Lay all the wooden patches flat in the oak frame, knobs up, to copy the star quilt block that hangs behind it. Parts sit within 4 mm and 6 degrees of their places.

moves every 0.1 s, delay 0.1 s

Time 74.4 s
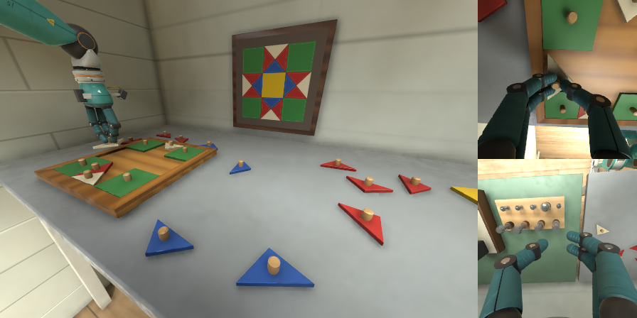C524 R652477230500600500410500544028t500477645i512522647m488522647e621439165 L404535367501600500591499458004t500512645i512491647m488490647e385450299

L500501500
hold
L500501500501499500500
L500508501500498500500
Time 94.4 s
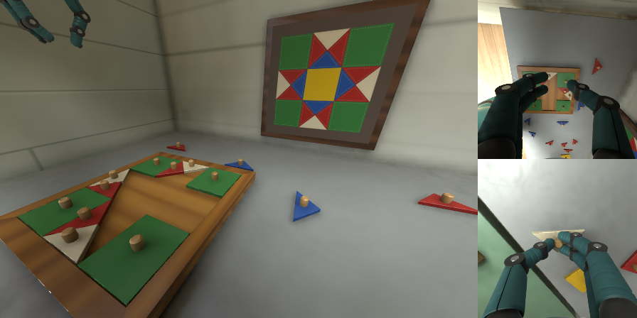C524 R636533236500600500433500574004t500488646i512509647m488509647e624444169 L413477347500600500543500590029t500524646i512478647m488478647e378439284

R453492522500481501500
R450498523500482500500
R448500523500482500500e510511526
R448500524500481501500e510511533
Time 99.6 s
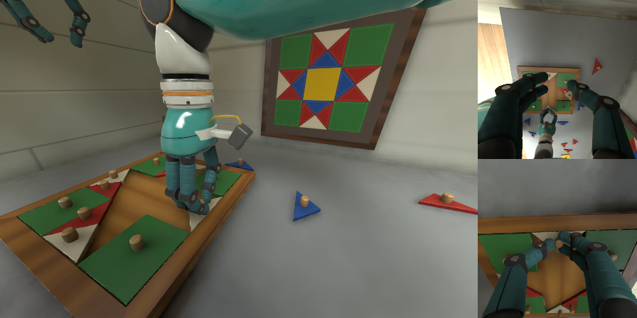C524 R485541303499600501460500408006t500487646i512510647m488510647e554473275 L413476347500600500543500590029t500524646i512478647m488478647e378439284

R500497500t500496500i500505500m500505500
R500488500t500489500i500513500m500513500
R503479500500501500500t500492499i500511499m500511499
R516481499499508500500i500507499m500507499
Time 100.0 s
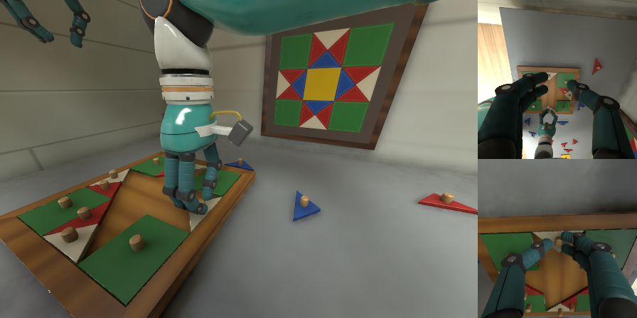C524 R485537303500600501460500408022t500479646i512518647m488518647e555470276 L413476347500600500543500590029t500524646i512478647m488478647e378439284

R533488497499515500500e531490497
R546495496500518500500
R553498495500518500500
R557500494499518500500
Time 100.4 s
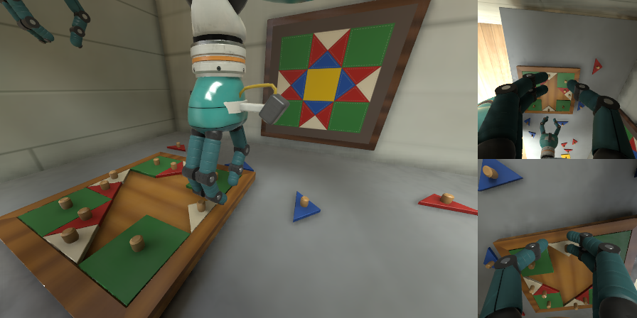C524 R501533302499600501441500419029t500477645i512522646m488522646e573468272 L413477347500600500543500590029t500524646i512478647m488478647e378439283

R559500495499518499500
R560500495499518499500
R560500495500518500500e547495474
R560500494500519500500
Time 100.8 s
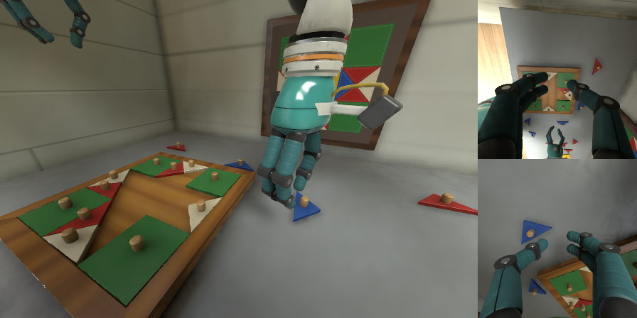C524 R526533300500600500421500438029t500477645i512522646m488522646e595467263 L413477347500600500543500590029t500524646i512478647m488478647e378439283

R560500494499519499500
R560500495499518499500
R559500495500518500500
R560500494500518500500
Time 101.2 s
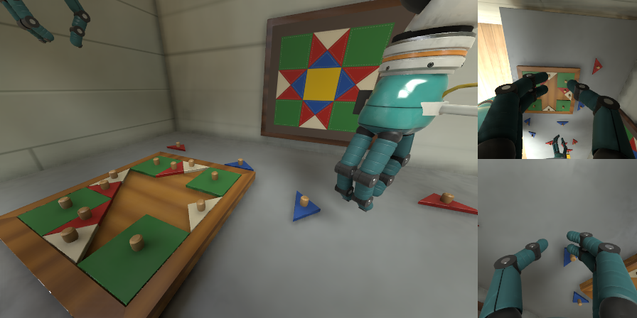C524 R553532298500600500407500463029t500477645i512522646m488522646e612466248 L413476347500600500543500590029t500524646i512478647m488478647e378439284

R560500494499518499500e526493465
R559500495499518499500e522492467
R560500495500518500500e519494467
R560501495500518500500e516496469
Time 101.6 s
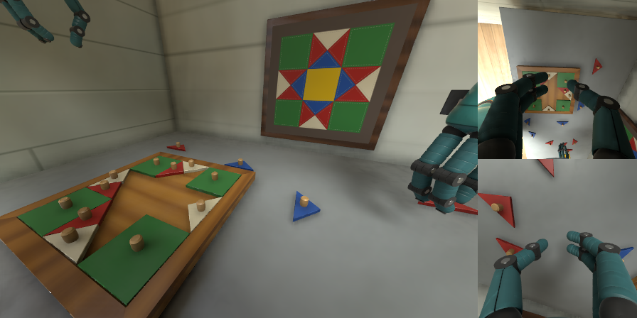C524 R579532295500600500401500489029t500477645i512522646m488522646e622464233 L413476347500600500543500590029t500524646i512478647m488478647e378439284

R560499495500518499500e513495472
R560501494500519499500e510497476
R560500495500519499500e508497478
R557500496500518500500e505497485
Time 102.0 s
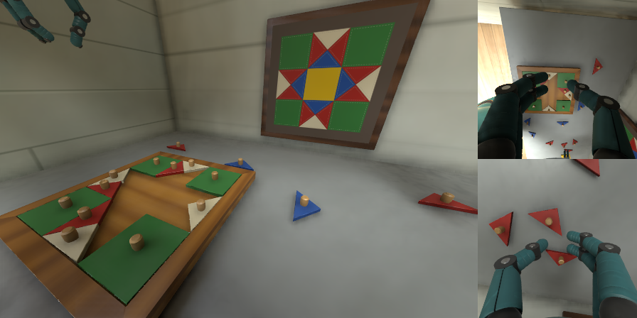C524 R605532293500600500402500518029t500477645i512522646m488522646e627462221 L413476347500600500543500590029t500524646i512478647m488478647e378439283

R553504495500518500500
R545506496500518499500
R536509496500517499500
R520506498500510499500
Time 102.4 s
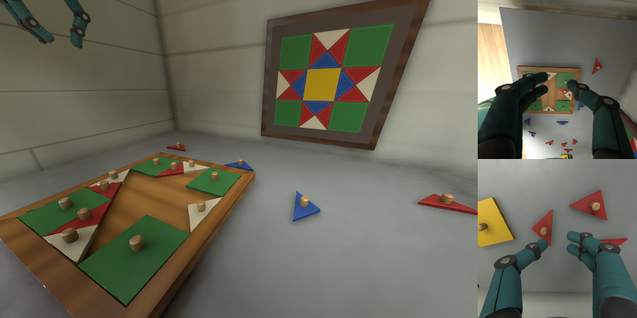C524 R627534291500600500410500544029t500477645i512522646m488522646e628463218 L413477347500600500543500590029t500524646i512478647m488478647e378439283

R506502500
hold
hold
R500500500
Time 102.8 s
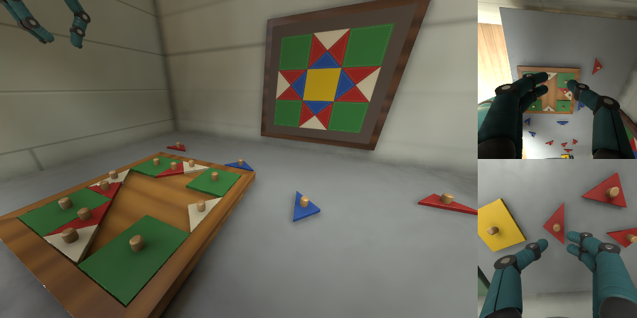C524 R630536291500600500413500549029t500477645i512522646m488522646e628463218 L413477347500600500543500590029t500524646i512478647m488478647e378439283

hold
R499505496t500504500i500496500m500496500
R497513489
R497519488t500504500i500496500m500496500
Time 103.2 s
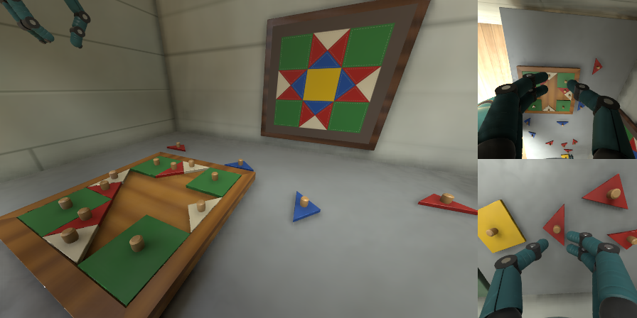C524 R630538289500600500412500548024t500479645i512520646m488520646e629464216 L413477347500600500543500590029t500524646i512478647m488478647e378439283

R499519494t500504500i500496500m500496500
R500514499t500504500i500496500m500496500
R500506500t500504500i500496500m500496500
Rt500504500i500496500m500496500
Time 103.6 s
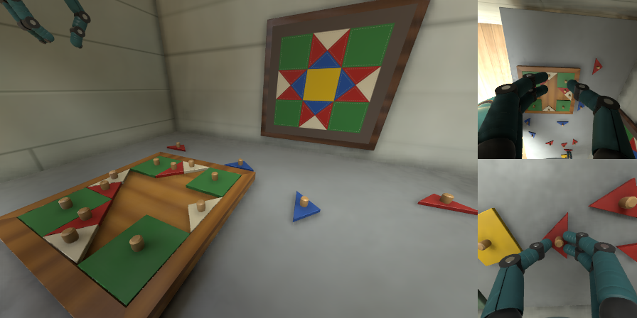C524 R629544288500600500413500548014t500484645i512516646m488516646e629467215 L413477347500600500543500590029t500524646i512478647m488478647e378439283

Rt500504500i500496500m500496500
R500500500t500504500i500496500m500496500
Rt500504500i500496500m500496500
Rt500504500i500495500m500495500
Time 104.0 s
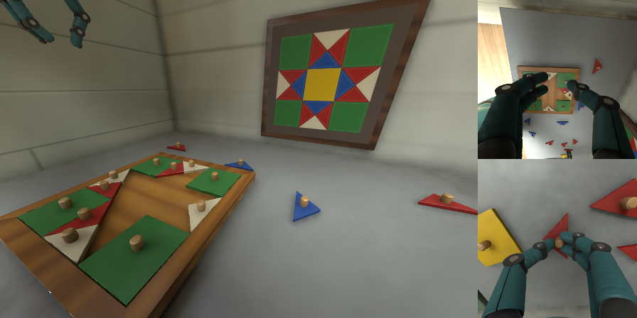C524 R629544287500600500413500548006t500488645i512511647m488511647e629467215 L413477347500600500543500590029t500524646i512478647m488478647e378439283

Rt500499500i500499500m500499500
R500495500t500503499i500498499m500498499
R500486500i500499499
R494476502500504500500t500505498i500498499m500498499
R483469504500511500500t500504499m500497499
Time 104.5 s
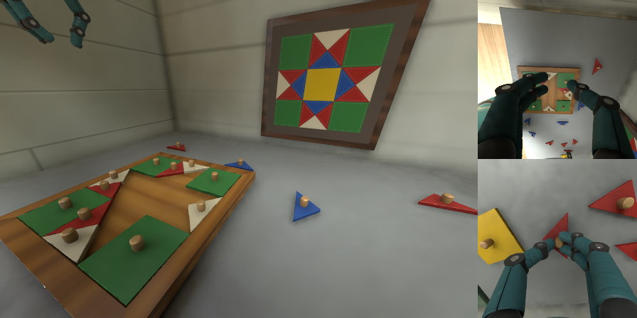C524 R629540287500600500413500549005t500489645i512511647m488511647e629464215 L413477347500600500543500590029t500524646i512478647m488478647e378439283

R468472506500515500500t500503499i500497499e498485505
R454482508500516500500
R444492510500516500500
R439497511500516500500
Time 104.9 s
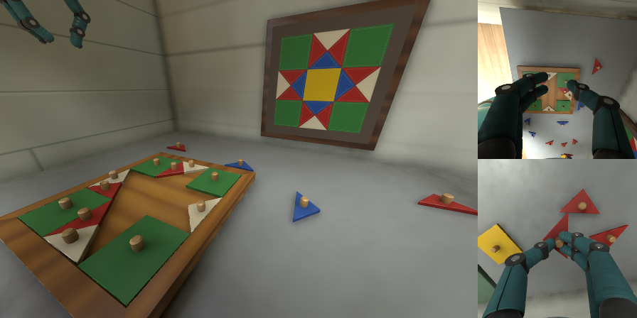C524 R613530290500600500426500567004t500489645i512511647m488511647e628461219 L413477347500600500543500590029t500524646i512478647m488478647e378439284

R437499511500517500500
R437500512500517500500e486502534
R437500511500516500500e483501536
R437500511500516500500e480503537
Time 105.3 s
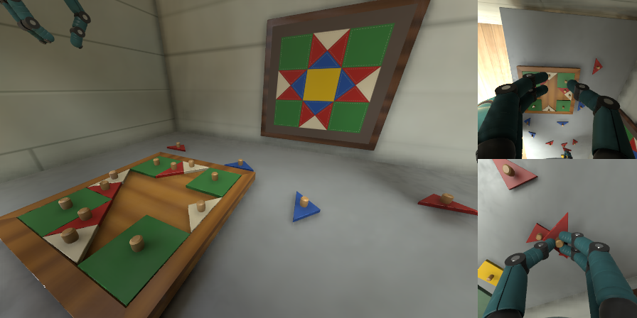C524 R586530295501600500444500583004t500489645i512510647m488511647e622462233 L413477347500600500543500590029t500524646i512478647m488478647e378439284

R436500511500517501500e476505539
R436500512500517501500e472505540
R437500511500517500500e467505540
R437500511501516500500e462504539
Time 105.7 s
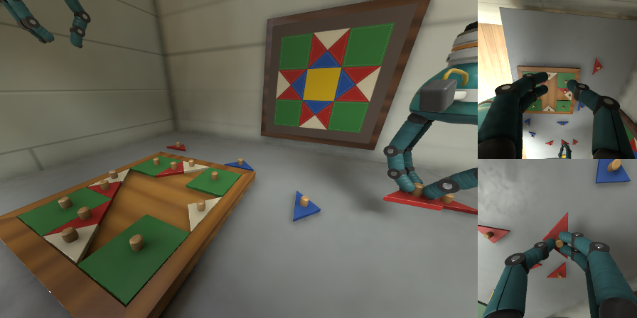C524 R558529300500600499466501594004t500489645i512510647m488511647e609463251 L413476347499600500543500590029t500524646i512478647m488478647e378439284

R437500512501516500500e459503537
R437501511500517500500e456504534
R437500511500517500500e452503531
R436499511501516500500
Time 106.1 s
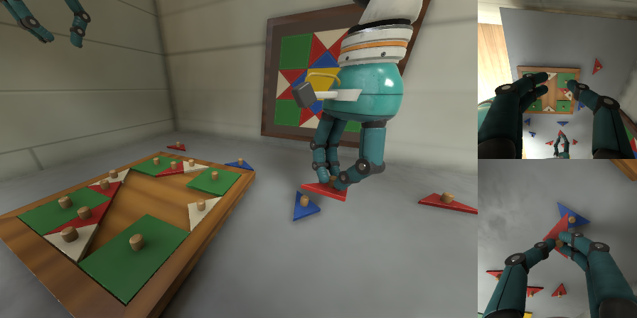C524 R530530304501600499490501600004t500489645i512510647m488511647e590465266 L413476347500600500543500590029t500524646i512478647m488478647e378439283

R436500511501516500500
R436500512501516501500
R439500511501516501500
R442501510501516500500e443499510
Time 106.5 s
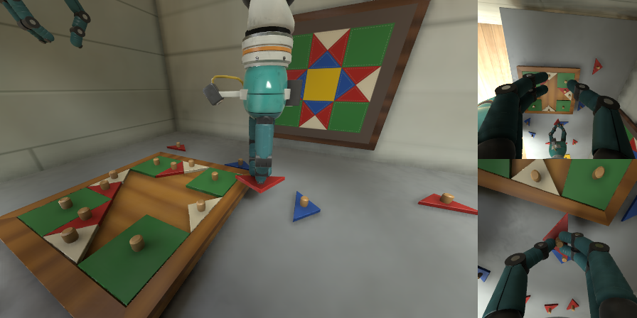C524 R502530309500600499515501599004t500489645i512510647m488511647e565467275 L413477347500600500543500590029t500524646i512478647m488478647e378439284

R448504509501516500500
R457509507501516500500
R471510505501513501500
R487505503
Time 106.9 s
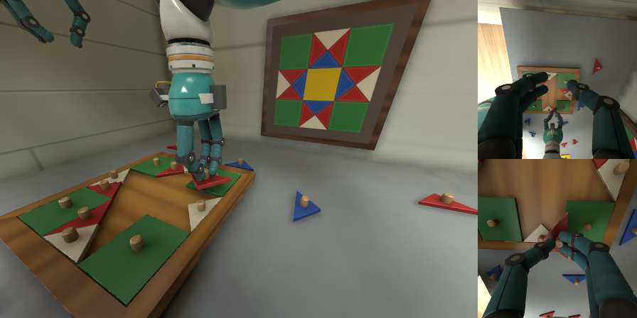C524 R481533312501600499538500593004t500489645i512510647m488511647e545468276 L413477347500600500543500590029t500524646i512478647m488478647e378439284

hold
hold
hold
R499508498500501500500
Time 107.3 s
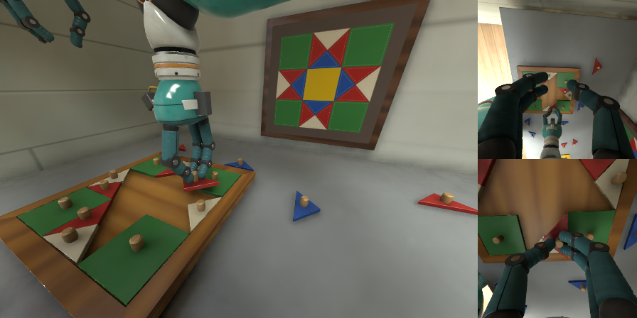C524 R480533313500600500541500591004t500489645i512510647m488511647e544469276 L413476347500600500543500590029t500524646i512478647m488478647e378439284

R499515497
R499516498
R501513499
R504509500
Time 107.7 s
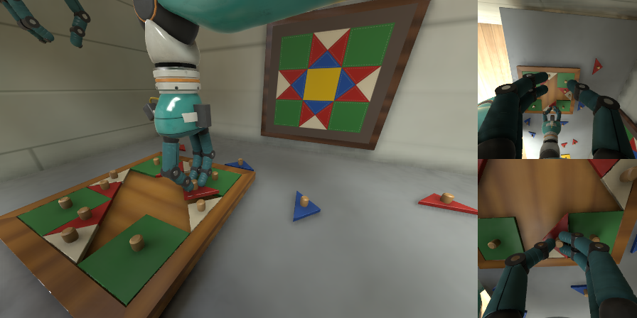C524 R479539312500600500541500591004t500489645i512510647m488511647e544472275 L413476347500600500543500590029t500524646i512478647m488478647e378439284

R506505501
R505502501
hold
hold
